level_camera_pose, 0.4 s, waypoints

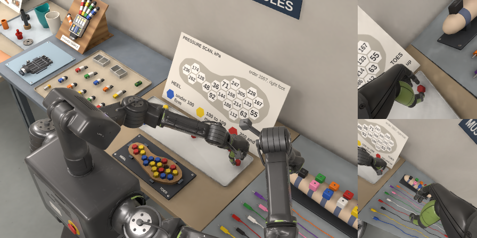R 230 1014 768, -15 98 -11, 70 18 69, 38, tips 15 21 124, 24 73 125, 6 73 125, -10 40 66, -21 39 59. L 173 1342 1090, -1 100 -1, -82 -1 -58, 14, tips 15 -26 124, 15 -66 126, 6 -44 74, -10 -41 66, -21 -39 60. Base. Camera 1373, -3 71 70, 100 4 0
R557753442485598489570518569038t500500500i500500500m500500500r500500500l500500500 L543836523499600499418499442014t500500500i500500500m500500500r500500500l500500500 B500500500

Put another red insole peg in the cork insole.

R557753442485598489570519569038i500501500 L543836523500600499419499442000t500494500i501509500
